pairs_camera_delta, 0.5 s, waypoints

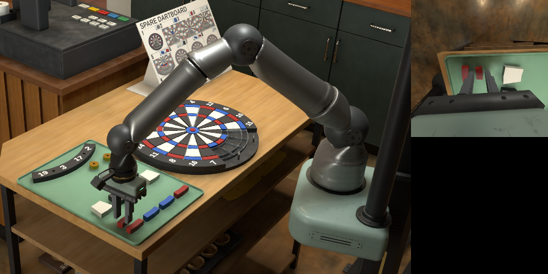R -210 200 1610, -7 86 50, -85 -31 42, 25. Base. Camera 1029, 7 -86 -50

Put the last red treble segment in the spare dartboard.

position x=+0 y=+5 z=+4 rotation rx=+0.0 ry=+0.1 rz=+0.0 grip=-25 | base forward=+0 left=+0 turn_left=+0.0
